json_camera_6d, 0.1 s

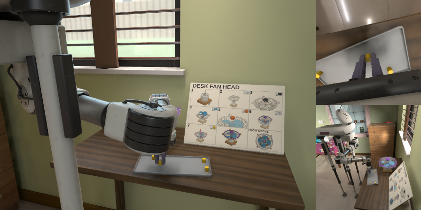R 9 209 899, 2 97 25, -95 -6 29, 14. Base. Camera 1234, -2 -97 -26
{"arm": {"position": [0.009, 0.209, 0.899], "rotation": [-0.298, 0.246, -0.922, -0.954, -0.059, 0.292], "gripper": 0.014}, "base": [0.000, 0.000, 0.000]}

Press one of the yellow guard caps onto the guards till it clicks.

{"arm": {"position": [0.016, 0.152, 0.919], "rotation": [-0.180, 0.253, -0.951, -0.984, -0.028, 0.179], "gripper": 0.000}, "base": [0.000, 0.000, 0.000]}
